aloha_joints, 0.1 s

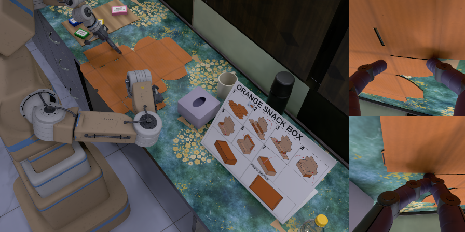R joints 78 38 -79 111 -73 -41 60, 494 -198 823, 57 13 -81, -8 99 9, 0, tips 0 24 138, 0 31 157. L joints 74 39 -68 104 -73 -24 51, 488 178 828, 41 -30 -86, 11 95 -28, 52, tips 0 34 146, 0 -34 146. Torso joints 411. Base. Camera -32 -1018 2006, 35 49 -80, 81 -58 0
[1.293, 0.675, -1.190, 1.813, -1.278, -0.424, 0.894, 0.41, 0.000, 0.034, 0.146, 0.000, -0.034, 0.146, 1.358, 0.656, -1.382, 1.940, -1.279, -0.711, 1.042, 0.00, 0.000, 0.024, 0.138, 0.000, 0.031, 0.157, 0.411, 0.000, 0.000, 0.000]

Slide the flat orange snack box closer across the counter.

[1.309, 0.692, -1.252, 1.892, -1.244, -0.425, 0.950, 0.43, 0.000, 0.036, 0.146, 0.000, -0.035, 0.147, 1.415, 0.698, -1.478, 2.052, -1.298, -0.717, 1.180, 0.00, 0.000, 0.032, 0.130, 0.000, 0.018, 0.156, 0.411, 0.000, 0.000, 0.000]
